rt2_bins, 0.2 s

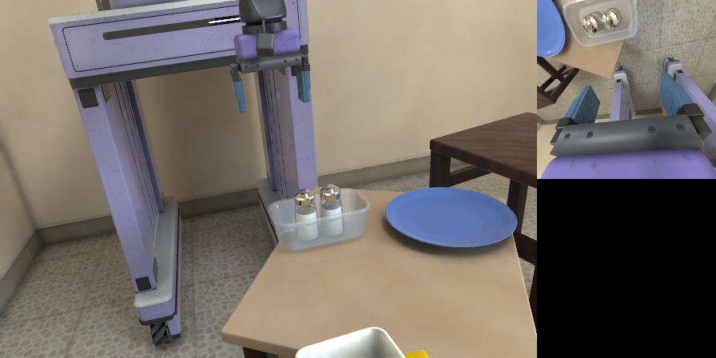R 674 118 231, 0 0 -100, 0 -100 0, 94. Camera 1329 2 377, -91 13 -40, 19 98 -12

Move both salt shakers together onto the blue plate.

0 156 142 107 129 127 126 0
